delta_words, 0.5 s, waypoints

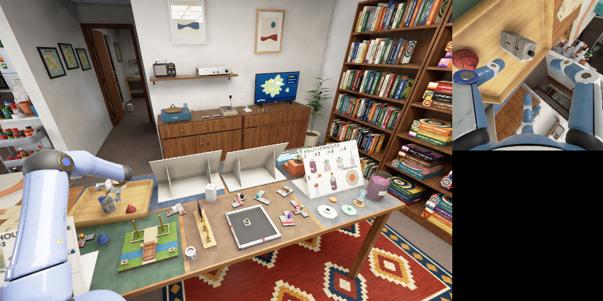R -605 629 764, -62 67 40, -43 -72 54, 85, tips 0 -51 147, 44 25 146, -44 25 147. Base. Camera 801, -1 47 88, 100 2 0

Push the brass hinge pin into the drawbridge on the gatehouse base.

R left 42 down 15 away 5 tipaway 10 ccw 11 tipright 4 open 1t500500500i500500500m499500500 B500500500
